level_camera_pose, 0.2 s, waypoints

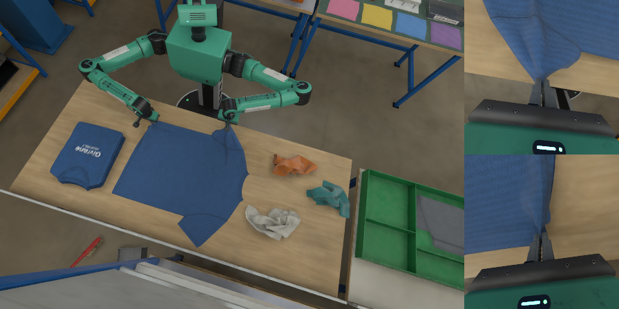R -375 1266 707, 4 99 12, -96 0 29, 3. L 68 1209 673, 2 100 8, -96 0 27, 4. Base. Camera 2123, 7 93 37, 100 -8 0
R406817427504599512404500529003 L517802418502600508404500527004 B500500500

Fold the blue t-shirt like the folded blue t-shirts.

R405812422505599516404500528001 L513792406501600505404500528000
